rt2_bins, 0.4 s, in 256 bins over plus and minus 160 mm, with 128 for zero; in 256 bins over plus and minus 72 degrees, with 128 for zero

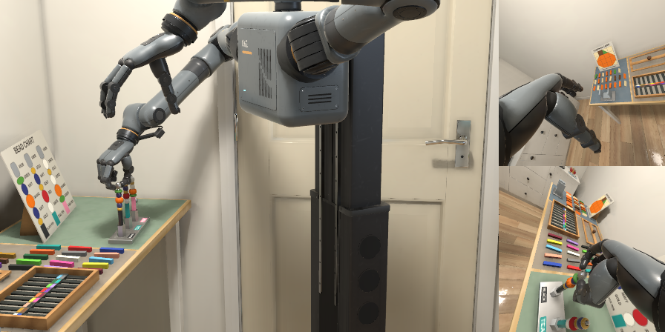R 398 -384 152, 5 4 -100, 87 50 6, 10, tips 17 28 108, 26 65 109, 6 44 75, -13 40 66. L 464 275 470, 6 -1 -100, -100 0 -6, 96, tips 17 13 122, 29 -106 123, 6 -107 125, -18 -107 121. Base. Camera 723 1416 639, -36 -90 -23, -93 38 -2

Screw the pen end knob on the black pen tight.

0 128 128 128 128 128 171 228 128 128 128 128 128 128 128 128 128 128 128 128 128 127 128 128 128 128 0 128 128 128 128 128 128 128 128 128 128 128 128 128 128 128
